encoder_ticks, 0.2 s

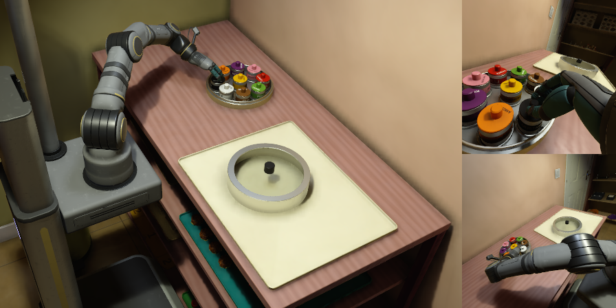R joints -56 62 -20 58 -40 77 155, 553 264 63, 58 -11 -81, 6 -98 17, 14, tips 13 23 105, 18 50 105, 3 50 105. Torso joints 525. Base. Camera -244 -1098 1141, 40 62 -67, 86 -50 5
1406,2750,1825,2709,1591,2922,3817,14,13,23,105,18,50,105,3,50,105,525,0,0,2048

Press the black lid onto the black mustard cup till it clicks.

1406,2675,1820,2781,1586,2904,3788,20,13,20,105,18,55,105,3,56,105,525,0,0,2048
